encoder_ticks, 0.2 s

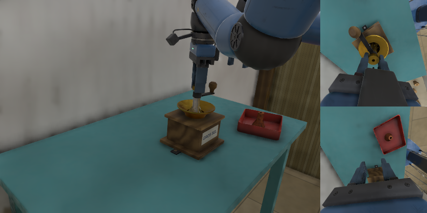R joints 2 22 91 0 -113 -106, 558 -229 227, 0 0 -100, -97 -24 0, 44. L joints -27 22 84 0 -106 -92, 510 -4 184, 0 0 -100, -87 49 0, 31. Torso joints 816. Base. Camera -11 501 391, 76 -54 -36, -57 -82 5
2065,2302,3084,2048,758,846,44,1741,2293,3008,2050,841,997,31,816,0,0,2048

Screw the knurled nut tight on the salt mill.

2065,2303,3083,2048,759,846,44,1741,2296,3004,2049,841,877,27,816,0,0,2048
